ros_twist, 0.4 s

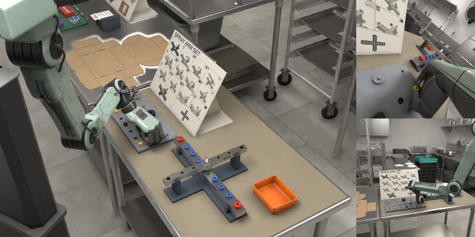R 523 -8 15, 0 -7 -100, -5 -100 7, 4, tips 22 39 128, 24 71 130, 8 53 90, -13 48 80. Base. Camera -636 -864 1265, 66 42 -62, 50 -86 -4

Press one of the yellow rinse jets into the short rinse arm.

twist: {linear: {x: 0.001, y: -0.004, z: 0.024}, angular: {x: 0.00, y: 0.00, z: 0.00}}
gripper: {position: 0.000}
thumb: {thumb_x: 0.002, thumb_y: 0.030, thumb_z: -0.014}
index: {index_x: 0.004, index_y: -0.024, index_z: -0.012}
middle: {middle_x: 0.000, middle_y: -0.001, middle_z: -0.014}
ring: {ring_x: 0.000, ring_y: 0.000, ring_z: -0.012}
cmd_vel: {linear: {x: 0.000, y: 0.000}, angular: {z: 0.000}}
